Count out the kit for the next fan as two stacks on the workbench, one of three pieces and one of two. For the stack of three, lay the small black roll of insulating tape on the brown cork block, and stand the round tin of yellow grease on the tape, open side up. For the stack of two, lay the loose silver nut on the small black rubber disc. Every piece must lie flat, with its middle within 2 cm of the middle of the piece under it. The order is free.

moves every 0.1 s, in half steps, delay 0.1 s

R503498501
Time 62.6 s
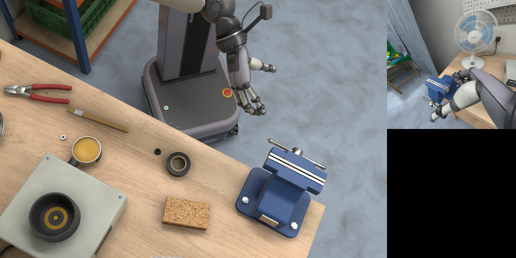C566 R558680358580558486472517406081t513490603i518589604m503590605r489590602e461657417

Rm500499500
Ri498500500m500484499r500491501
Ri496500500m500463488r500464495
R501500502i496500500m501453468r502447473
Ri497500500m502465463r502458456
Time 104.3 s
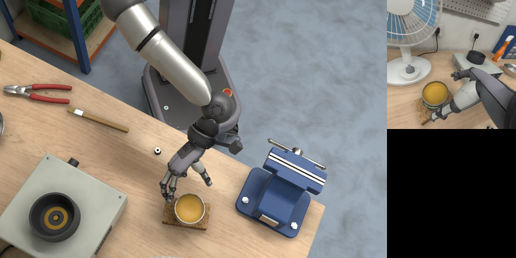C566 R521716317523580444408500462081t512490603i520589605m505589605r492534556e477663399

R500448580
R501458569
R500466554
R500478536
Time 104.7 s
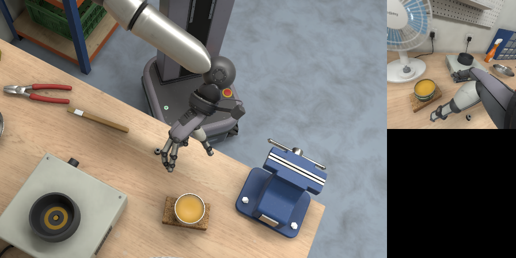C566 R520708330523580444408500462081t512490603i520589604m505589605r492534556e470660405

hold
hold
R503498501
hold
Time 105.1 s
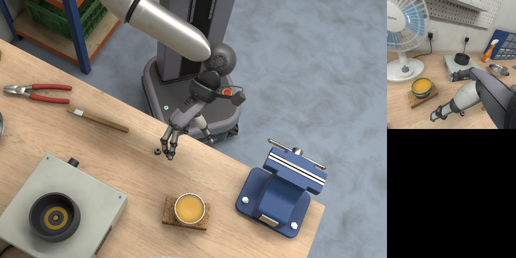C566 R520706333523580445408500462081t512490603i520589604m505589605r492534556e469660406

hold
hold
hold
R503500501
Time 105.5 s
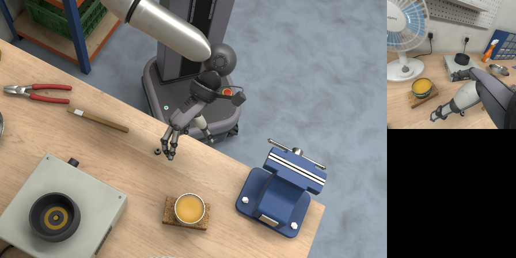C566 R520706333523580445408500462081t512490603i520589604m505589605r492534556e469660406

hold
hold
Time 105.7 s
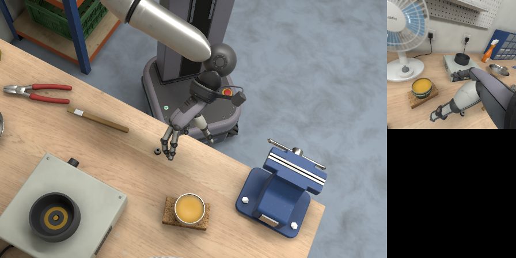C566 R520706333523580445408500462081t512490603i520589604m505589605r492534556e470660406

R503498501
hold
hold
hold
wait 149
done
